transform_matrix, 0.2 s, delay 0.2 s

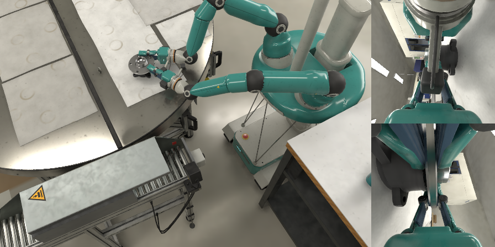R 679 -402 989, 83 -56 -2, 2 0 100, 8. L 679 -302 990, 43 -90 -1, -2 0 -100, 8. Camera 941 670 2212, -19 -45 -87, -88 46 -5
right matrix: 0.561 0.020 0.827 0.679 0.828 -0.002 -0.561 -0.402 -0.010 1.000 -0.018 0.989; gripper: 0.008
left matrix: -0.903 -0.023 0.428 0.679 -0.428 0.003 -0.904 -0.302 0.019 -1.000 -0.012 0.990; gripper: 0.008

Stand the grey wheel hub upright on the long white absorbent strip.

right matrix: 0.561 0.006 0.828 0.678 0.828 0.008 -0.561 -0.401 -0.010 1.000 0.000 0.984; gripper: 0.000
left matrix: -0.905 -0.002 0.426 0.678 -0.426 -0.004 -0.905 -0.302 0.003 -1.000 0.003 0.986; gripper: 0.000
